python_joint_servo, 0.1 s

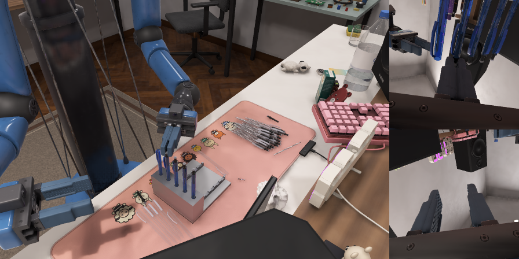R joints 45 5 92 92 -105 -82, 464 -297 986, 50 87 0, -87 50 0, 40. L joints -23 -13 99 95 -37 -96, 441 -83 924, 50 -86 0, 86 50 0, 4. Torso joints 673. Base. Camera 792 -404 1375, -50 58 -64, 76 65 1
right.servo_j([0.788, 0.084, 1.611, 1.604, -1.832, -1.437])
right.gripper.move(0.040)
left.servo_j([-0.403, -0.222, 1.730, 1.662, -0.642, -1.678])
left.gripper.move(0.004)
torso.move(0.673)
base.move(0.000, 0.000, 0.000)

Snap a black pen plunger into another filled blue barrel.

right.servo_j([0.789, 0.083, 1.614, 1.605, -1.832, -1.435])
left.servo_j([-0.403, -0.228, 1.748, 1.641, -0.642, -1.654])
left.gripper.move(0.014)
